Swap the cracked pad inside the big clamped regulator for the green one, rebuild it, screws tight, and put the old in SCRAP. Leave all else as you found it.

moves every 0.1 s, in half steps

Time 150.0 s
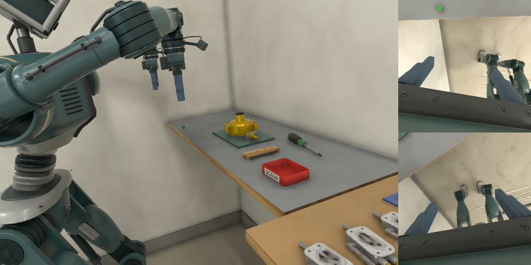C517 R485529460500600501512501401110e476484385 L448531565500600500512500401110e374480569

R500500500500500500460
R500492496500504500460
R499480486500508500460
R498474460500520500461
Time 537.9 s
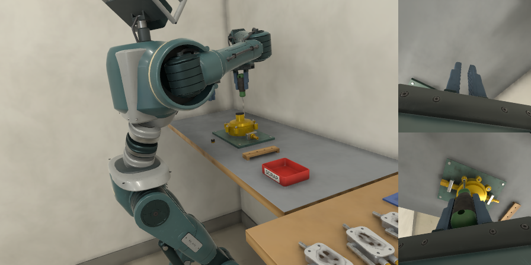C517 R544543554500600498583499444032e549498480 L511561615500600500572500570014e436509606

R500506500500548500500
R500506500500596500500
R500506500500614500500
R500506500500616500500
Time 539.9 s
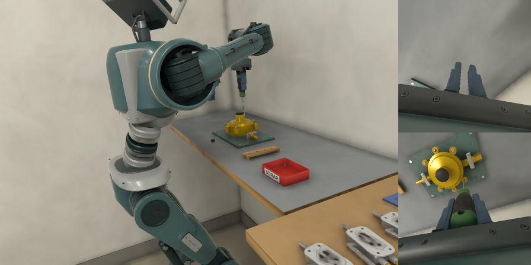C517 R544543554501600500486500599032e550493479 L511561615500600500572500570014e436509606

R501506502500618497500
R501504502500610497500
R501498502502570499500
R503492500502520499500
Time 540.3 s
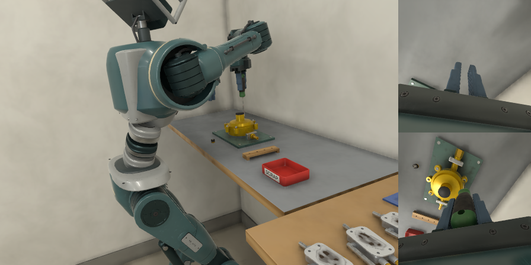C517 R544543554501600499555500584032e549492479 L511561615500600500572500570014e436510606

R501490502502458499500
R500494500500410500500
R500498500498390501500
R500500500500388500500
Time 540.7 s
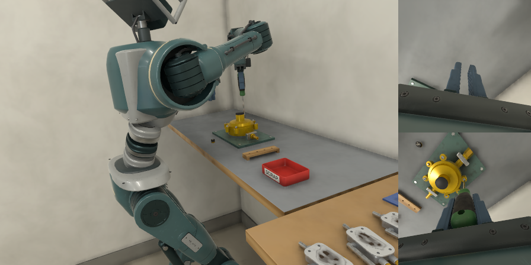C517 R544541554502600500504500600032e549492479 L511561615500600500572500570014e436509606

R498500501500388500500
R498500501498386501500
R500500500498384501500
R500500500501384502500
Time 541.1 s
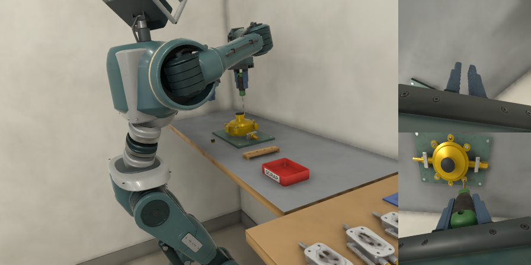C517 R544542554501600501428500569032e550494479 L511561615500600500572500570014e436509606

R500500500501384502500
R500500500498386501500
R500500500498386501500
R497500500500386500500
